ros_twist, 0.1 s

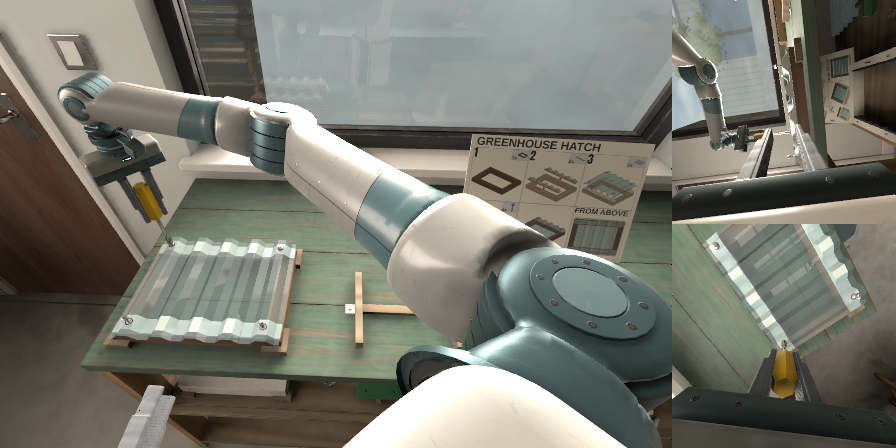R 779 -139 164, 0 0 -100, 0 100 0, 28. L 441 30 67, 67 -74 1, 0 -1 -100, 40. Base. Head -45 44. Camera 113 -58 641, 51 -51 -70, -71 -71 0

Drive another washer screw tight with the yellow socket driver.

right_twist: {linear: {x: -0.034, y: 0.033, z: 0.067}, angular: {x: 0.00, y: 0.00, z: 1.07}}
right_gripper: {position: 0.000}
left_twist: {linear: {x: 0.000, y: 0.000, z: 0.000}, angular: {x: 0.00, y: 0.00, z: 0.00}}
left_gripper: {position: 0.040}
cmd_vel: {linear: {x: 0.000, y: 0.000}, angular: {z: 0.00}}
head: {pan: 0.00, tilt: 0.00}
